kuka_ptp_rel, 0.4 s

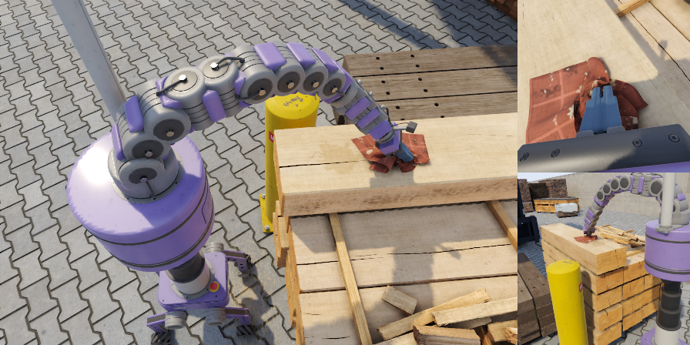R joints -16 27 -1 15 -88 8 -65, 807 126 1049, 69 -22 -69, -30 -96 0, 3. Torso joints 341. Base. Camera 289 -517 1978, 3 56 -83, 100 -8 -2

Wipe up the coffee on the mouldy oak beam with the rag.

PTP_REL {A1 -0.08, A2 -0.11, A3 0.08, A4 0.05, A5 -0.13, A6 -0.06, A7 0.02}
GRIP(1.1)
